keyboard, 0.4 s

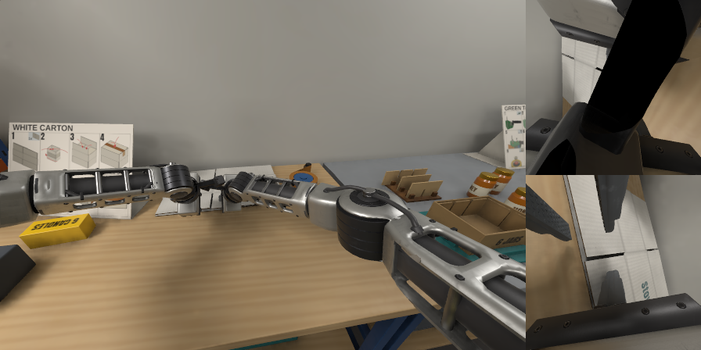R -141 399 530, -44 64 63, -10 -73 68, 0. L -206 375 477, -10 77 64, 11 64 -76, 39. Base. Camera 427, 0 50 87, 100 0 0

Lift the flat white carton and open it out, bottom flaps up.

L> a4 f20 w13
